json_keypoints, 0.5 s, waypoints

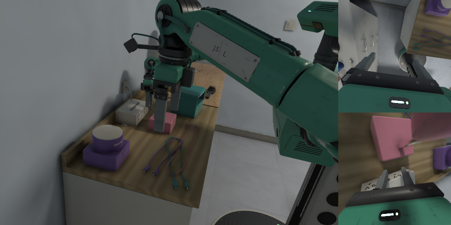R 710 -151 84, -19 48 -85, -1 87 49, 39. L 466 460 349, 0 0 -100, 0 -100 0, 110. Base. Camera 349 959 588, 20 -89 -41, -96 -27 12
{"right": {"points": [733.8, -208.7, 186.8, 710.8, -176.8, 69.6, 710.0, -125.1, 98.9]}, "left": {"points": [466.7, 460.2, 469.1, 466.5, 395.0, 349.1, 466.4, 525.0, 349.0]}, "base": [0.0, 0.0, 0.000]}

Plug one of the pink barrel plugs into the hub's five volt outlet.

{"right": {"points": [731.7, -206.8, 183.7, 709.0, -174.6, 66.5, 708.1, -123.0, 96.0]}, "left": {"points": [466.0, 460.1, 468.4, 465.8, 395.1, 348.4, 465.8, 525.1, 348.5]}, "base": [-0.2, -0.2, 0.000]}
